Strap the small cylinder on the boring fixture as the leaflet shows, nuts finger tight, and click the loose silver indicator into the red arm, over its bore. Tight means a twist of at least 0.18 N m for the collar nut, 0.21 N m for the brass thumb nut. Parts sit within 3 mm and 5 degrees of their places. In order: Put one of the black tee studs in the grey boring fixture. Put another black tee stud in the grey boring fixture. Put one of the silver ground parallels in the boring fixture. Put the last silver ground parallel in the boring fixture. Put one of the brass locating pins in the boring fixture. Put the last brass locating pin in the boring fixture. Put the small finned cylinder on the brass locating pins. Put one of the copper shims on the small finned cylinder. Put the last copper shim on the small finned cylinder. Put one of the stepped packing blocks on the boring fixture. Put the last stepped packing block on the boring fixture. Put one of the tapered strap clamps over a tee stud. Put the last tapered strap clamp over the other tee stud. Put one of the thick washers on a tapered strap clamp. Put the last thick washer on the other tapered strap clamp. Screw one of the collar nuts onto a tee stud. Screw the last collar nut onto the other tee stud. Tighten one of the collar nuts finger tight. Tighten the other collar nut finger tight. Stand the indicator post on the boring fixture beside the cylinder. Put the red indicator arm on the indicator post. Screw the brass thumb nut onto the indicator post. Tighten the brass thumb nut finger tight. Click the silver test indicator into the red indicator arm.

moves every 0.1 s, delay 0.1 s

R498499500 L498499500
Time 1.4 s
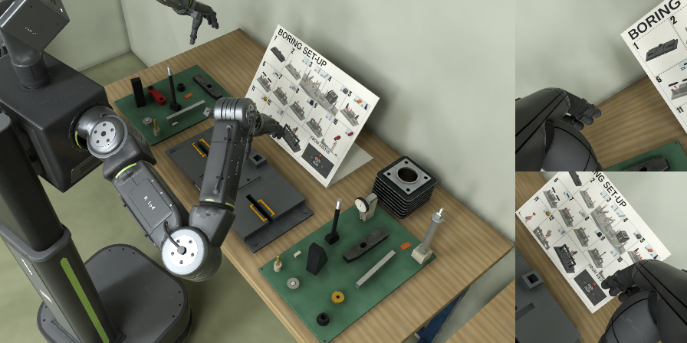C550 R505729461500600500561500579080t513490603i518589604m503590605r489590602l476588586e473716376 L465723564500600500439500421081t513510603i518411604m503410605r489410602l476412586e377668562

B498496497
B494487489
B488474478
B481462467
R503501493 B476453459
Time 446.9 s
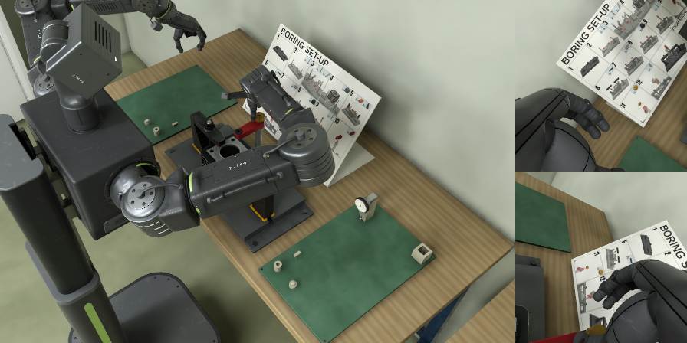C550 R501742503500600500504500600041t512514604i520568605m505568605r492534555l482533550e528683410 L456729556500600500405500470039t513487605i520435605m506435606r492466555l482468550e360697548

R496500512t482498497
R501500514t487502498
R506500513t490506499
R512500511t492510499
R516500508t493515499
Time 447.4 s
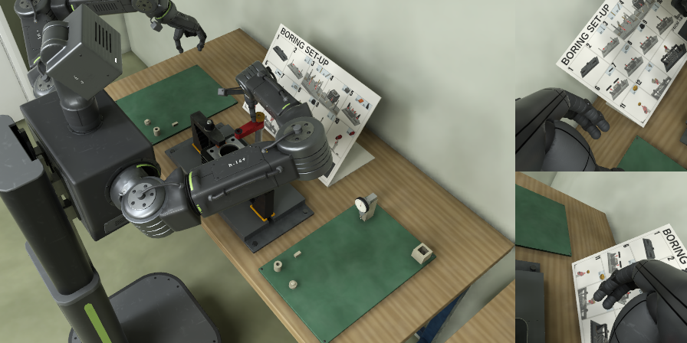C550 R501741507500600500505500600057t508498604i520568605m505568605r492534555l482533550e527683415 L456729555500600500405500470039t513487605i520435605m506435606r492466555l482468550e360697548

R518501503t492519499
R519501497t489522498
R518501492t486524497
R515501487t482522497
R510502485t480517497
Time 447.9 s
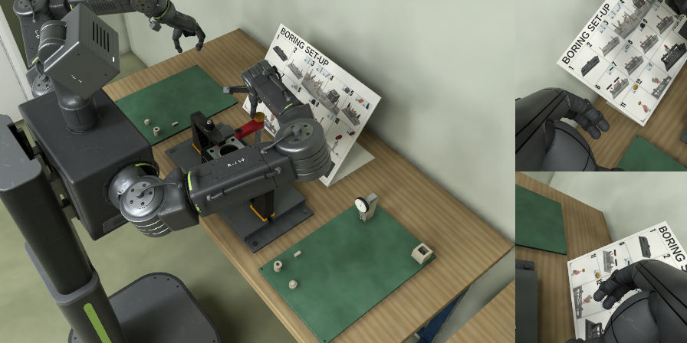C550 R504741506500600500505500600041t524514604i520568605m505568605r492534555l482533550e528684413 L455729556500600500405500470039t513487605i520435605m506435606r492466555l482468550e360697548

R505502485t477513497
R500503487t475508497e501497491
R498503490t472503497
Rt472498497
Rt473494497
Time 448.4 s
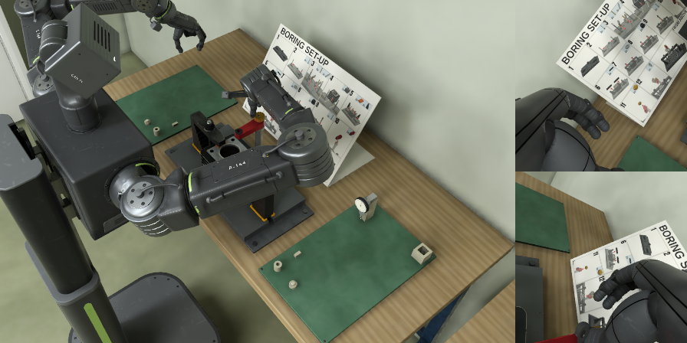C550 R502741503500600500504500600030t518525602i520568605m505568605r492534555l482533550e528683410 L455729556500600500405500470039t513487605i520435605m506435606r492466555l482468550e360697548

Rt474491497
Rt475488498
Rt475486498
Rt476489497
R502500500t486499497
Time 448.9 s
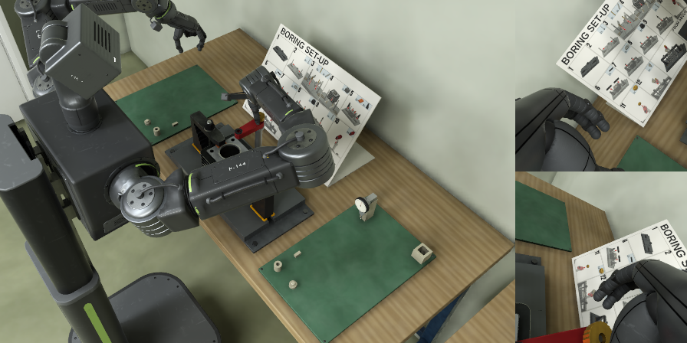C550 R504742502500600500504500600046t494509601i520568605m505568605r492534555l482533550e528683409 L456729555500600500405500470039t513487605i520435605m506435606r492466555l482468550e360697548

R493499502t509500502
R487498504t516502504
R488498507t517503503
R493499511t512504502
R498500514t513507501
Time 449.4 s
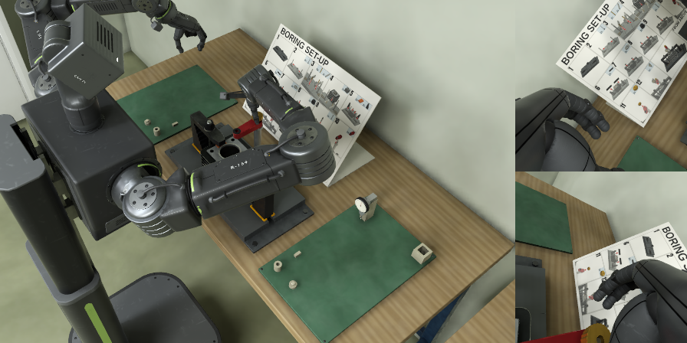C550 R501742504500600500504500600051t507504604i520568605m505568605r492534555l482533550e527683412 L456729556500600500405500470039t513487605i520435605m506435606r492466555l482468550e360697548

R503500514t511510500
R508500512t506510500
R512500506t501509500
R515500500t497505500
R515500494t495502500
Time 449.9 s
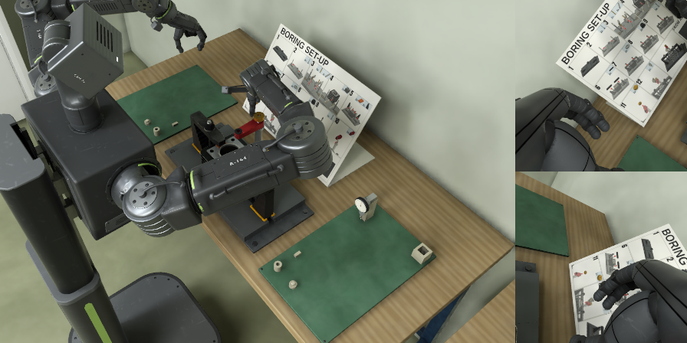C550 R503742509500600500504500600039t521516604i520568605m505568605r492534555l482533550e527684415 L456729556500600500405500470039t513487605i520435605m506435606r492466555l482468550e359697548

R513500489t493499500
R510501485t491495500
R506501482t487491501
R502501481t484485501e502497487
R496502482t482479502
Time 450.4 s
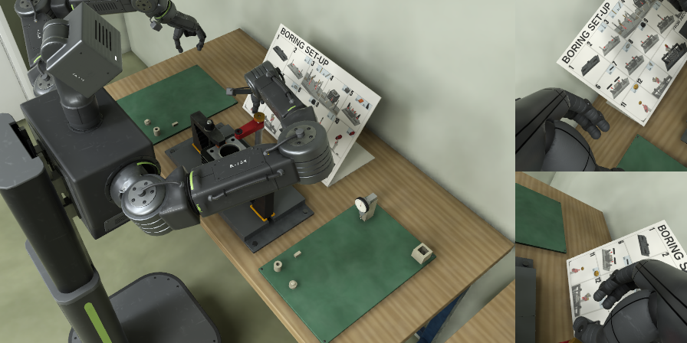C550 R505741506500600500504500600025t524530601i520568605m505568605r492534555l482533550e528684411 L455729557500600500405500470039t513487605i520435605m506435606r492466555l482468550e360697548

R492502485t480473502
R490503490t480467502
R491503496t477464500
R493503504t477470497
R494501512t494494499
